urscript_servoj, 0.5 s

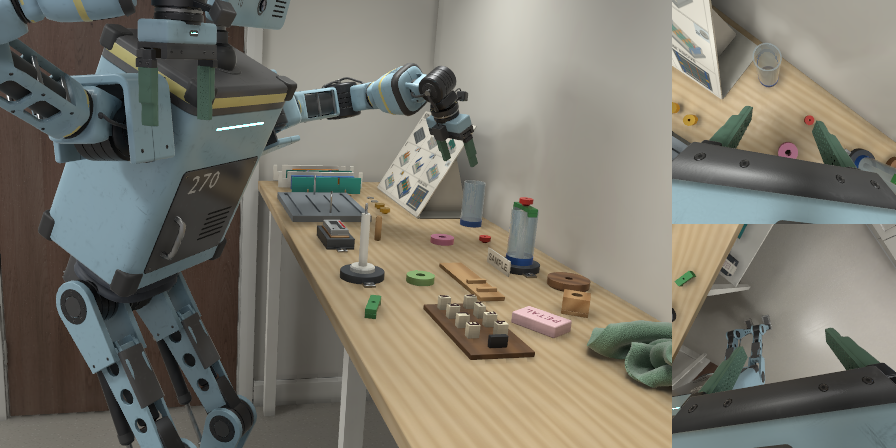R joints 31 114 30 115 -51 109 -142, 307 -396 360, 0 0 -100, 0 -100 0, 110. L joints 140 86 -102 108 -112 97 78, 447 581 199, 23 41 -88, 87 -49 0, 84. Torso joints 426. Base. Camera 906 -1196 461, -39 89 -24, 91 42 5
servoj([0.5360, 1.9820, 0.5322, 2.0143, -0.8888, 1.9055, -2.4858]) # right
rq_move(0) # right
servoj([2.4374, 1.4966, -1.7797, 1.8787, -1.9615, 1.6920, 1.3654]) # left
rq_move(59) # left
set_torso([0.426])
set_base([0.000, 0.000, 0.0000])

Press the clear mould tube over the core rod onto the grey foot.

servoj([0.5395, 1.9826, 0.5352, 2.0115, -0.8868, 1.9097, -2.4860]) # right
servoj([2.4849, 1.4423, -1.9811, 1.6390, -2.1135, 1.6126, 1.5191]) # left
set_torso([0.425])
